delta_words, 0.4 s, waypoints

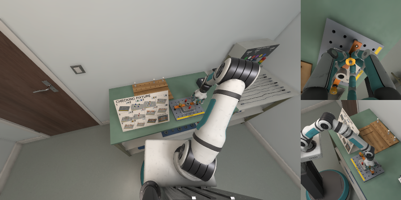R 432 772 546, 0 100 0, -25 0 -97, 23, tips 0 -20 145, 17 -8 145, 14 13 145, -7 19 146, -17 -11 145. Base. Camera 861, 0 81 59, 100 0 0

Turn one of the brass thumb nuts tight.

R right 0 tipaway 0 open 12t500493501i509499500m503508500r494505500l493499501 B500500500
